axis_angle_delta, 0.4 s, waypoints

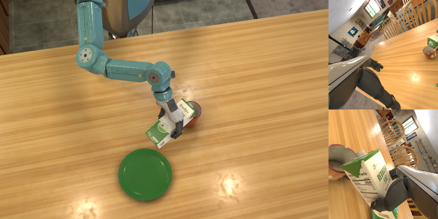R 599 -508 126, -8 -25 -97, 96 -27 -1, 61, tips 16 9 125, 22 84 125, 4 85 125. L 467 -77 396, 0 0 -100, -100 0 0, 96, tips 15 12 123, 21 -106 124, 4 -106 125. Camera 819 -988 1246, -21 42 -88, 84 53 5

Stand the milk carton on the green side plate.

right position: -0.2 -0.1 1.3; rotation: -0.97 0.21 0.15 5.4; gripper: 4.6; thumb: 0.3 4.3 -1.1; index: -0.1 -3.0 -0.6; middle: 0.0 -1.7 -0.3
left position: -0.1 0.0 0.0
